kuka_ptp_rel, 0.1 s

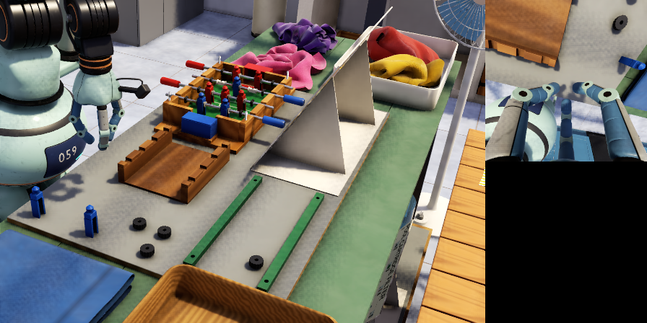R joints 26 -2 143 8 32 71, 228 -118 131, -1 0 -100, -22 -97 0, 24, tips 0 -20 147, 18 10 147, -17 10 146. Torso joints 230. Base. Camera 885 -962 726, -32 79 -52, 91 41 6

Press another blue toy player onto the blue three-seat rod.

PTP_REL {A1 5.64, A2 1.11, A3 -0.59, A4 1.59, A5 0.18, A6 2.04}
